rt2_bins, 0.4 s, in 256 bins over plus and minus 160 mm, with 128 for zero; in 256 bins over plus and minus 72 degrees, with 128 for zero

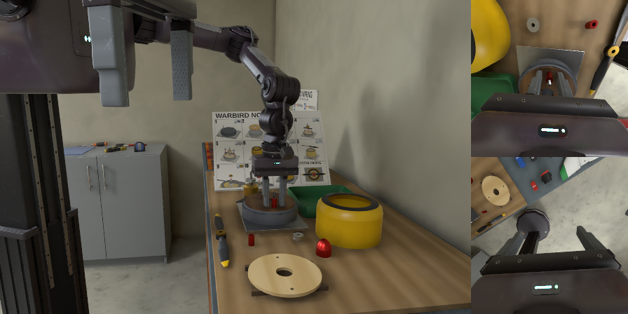R 420 -292 370, 0 0 -100, 0 -100 0, 110. L 444 219 81, 0 0 -100, -92 -40 0, 30. Base. Camera 592 -578 374, -29 93 -21, 95 30 -1

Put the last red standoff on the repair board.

0 128 128 128 128 128 128 0 128 128 128 128 128 128 255 128 128 128
